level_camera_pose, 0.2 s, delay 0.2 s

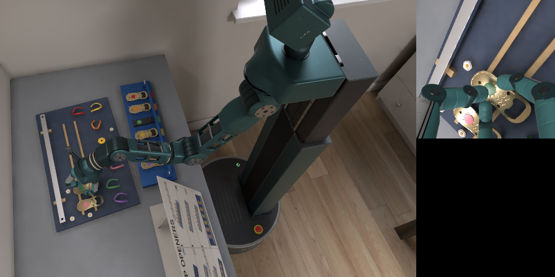R -359 1098 404, -40 90 -16, 84 43 34, 21, tips 0 -5 143, 22 13 152, -22 13 152. Base. Camera 1135, 7 87 49, 100 -9 0
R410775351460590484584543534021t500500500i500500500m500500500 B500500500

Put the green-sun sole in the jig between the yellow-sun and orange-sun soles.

R410774351460590484584543534010t500492505i484491492m516491492
